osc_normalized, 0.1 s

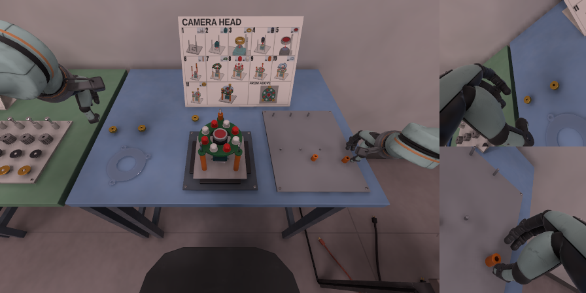R 432 -397 47, 0 0 -100, 97 -26 0, 30, tips 13 18 104, 20 60 105, 5 61 105. L 447 284 203, 0 0 -100, -94 -34 0, 25, tips 13 -13 91, 13 -66 91, 5 -36 63. Base. Head 0 48. Camera 131 0 508, 58 0 -82, 0 -100 0

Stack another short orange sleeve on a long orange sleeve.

[-0.002, 0.000, -0.023, 0.000, 0.000, 0.000, 0.26, 0.000, 0.000, 0.000, 0.000, 0.000, 0.000, 0.000, 0.000, 0.000, 0.000, 0.000, 0.000, 0.000, 0.000, 0.000, 0.37, 0.000, 0.000, 0.000, 0.000, 0.000, 0.000, 0.000, 0.000, 0.000, 0.000, 0.000, 0.000, 0.000, 0.000]
